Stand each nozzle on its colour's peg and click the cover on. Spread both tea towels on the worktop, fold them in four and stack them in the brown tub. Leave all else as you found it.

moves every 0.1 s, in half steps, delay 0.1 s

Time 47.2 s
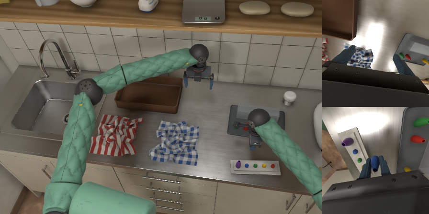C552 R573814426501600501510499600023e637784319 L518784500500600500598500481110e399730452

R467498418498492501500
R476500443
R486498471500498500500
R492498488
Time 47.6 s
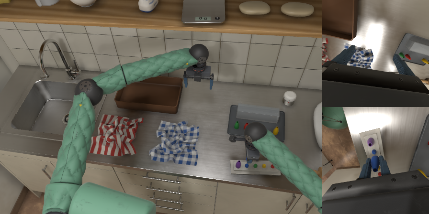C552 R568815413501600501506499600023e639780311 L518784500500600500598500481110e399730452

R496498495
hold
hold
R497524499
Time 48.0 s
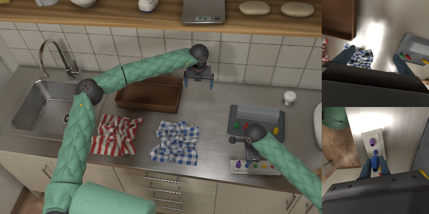C552 R568815413501600501506499600023e639780311 L518784500500600500598500481110e399730452

R498550501
R500560500
R500548500
R499536498
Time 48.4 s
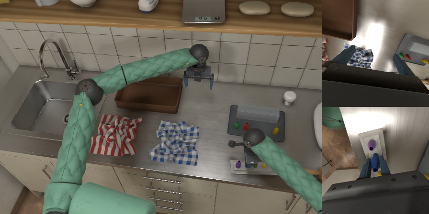C552 R569827413501600500506500600023e638782309 L518784500500600500598500481110e399730452

R497528499500500500514e498510505
R497516499e498506507
hold
hold
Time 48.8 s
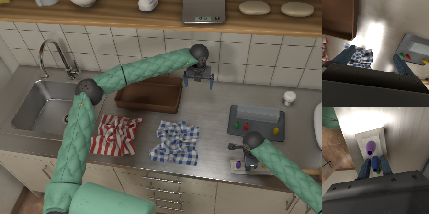C552 R569830413501600500506500600037e638783309 L518784500500600500598500481110e399730452

hold
hold
R497468497500500500503
R497438499500500500507
R498418511
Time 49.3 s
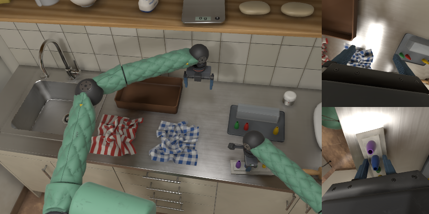C552 R569822414501600500506500600044e639781309 L518784500500600500598500481110e399730452

R495424527500502500500
R493450560500506500500
R494478585500508500500
R493498602500508500500
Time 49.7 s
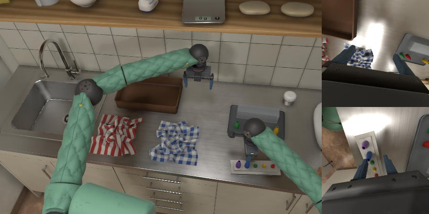C552 R568814427500600500510500600044e636785322 L518784500500600500598500481110e399730452

R493502606500508500503
R491502607500510500500e466518603
R491502607502510499504e467498600
R493500606502510499500e465500595
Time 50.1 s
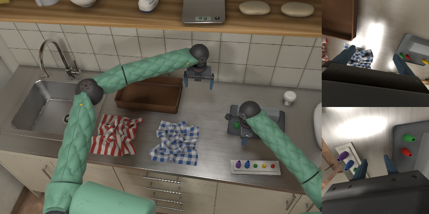C552 R566815450500600500516501599048e630789341 L518784500500600500598500481110e399730452

R493502606502508499500
R493502596502508499500
R494502580502506499500
R495500553502504499500
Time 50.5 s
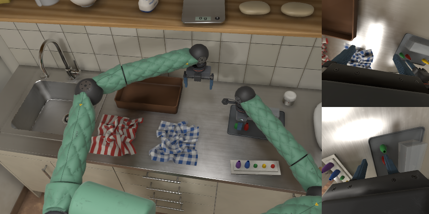C552 R565816467499600499521501598048e622791358 L518784500500600500598500481110e399730452

R497498529
R499496509501502497500
R498496501
hold
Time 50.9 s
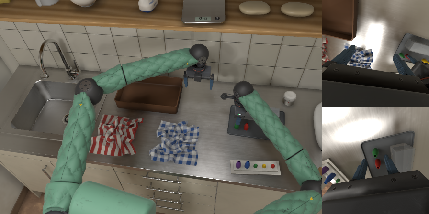C552 R565816471500600500522500597048e620791361 L518784500500600500598500481110e399730452

hold
hold
hold
R497520499
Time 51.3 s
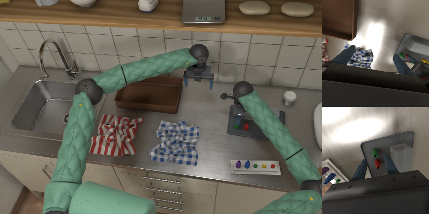C552 R565817471500600500522500598048e620791361 L518784500500600500598500481110e399730452

R497544499
R497560499
R497556499502500499489
R497550499
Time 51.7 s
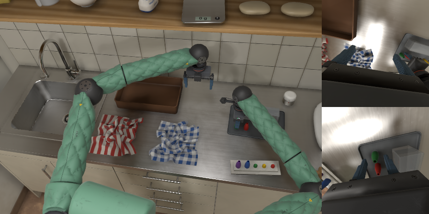C552 R565828471500600500522500598047e620795359 L518784500500600500598500481110e399730452

R497538499
R497522497
hold
hold
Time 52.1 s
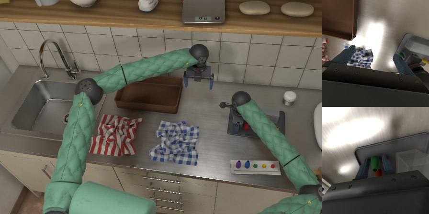C552 R565834471500600500522500598037e620797358 L518784500500600500598500481110e399730452

R497496499500500500482
hold
hold
hold
hold
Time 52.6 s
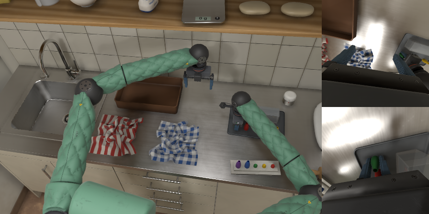C552 R565834471500600500522500598023e619797358 L518784500500600500598500481110e399730452

hold
R497464499
R499430496
R500406489
R502412476e514450504
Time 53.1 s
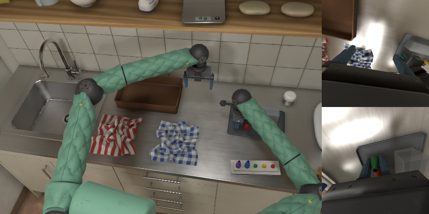C552 R565823471500600501522499598023e620794359 L518784500500600500598500481110e399730452

R509436446500496500500e531442472
R517464416498492501500e540460439
R521488391499490503500e542482415
R522496386499492503500
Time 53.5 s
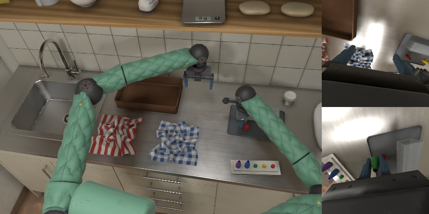C552 R568814456500600500518500598023e629784347 L518784500500600500598500481110e399730452

R523496384500492500500
R522496382498490501500
R522498382498490501500
R522498388498492501500
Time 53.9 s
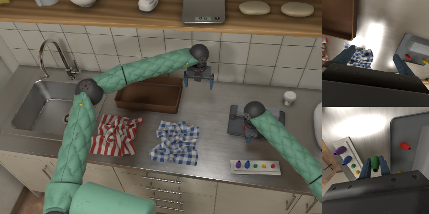C552 R573814435500600501512499599023e637779324 L518784500500600500598500481110e399730452

R521498395498492501500
R516498412498492501500
R511498441
R506496468500498500500
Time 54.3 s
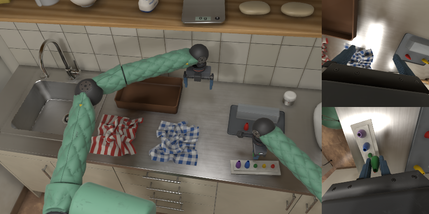C552 R578814414500600500507500600023e640771305 L518783500500600500598500481110e399730452

R500496487
hold
hold
hold
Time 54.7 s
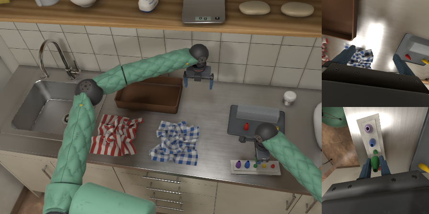C552 R578814413500600500506500600023e641770304 L518784500500600500598500481110e399730452

R497526497
R497552497
R497560497
R497550499
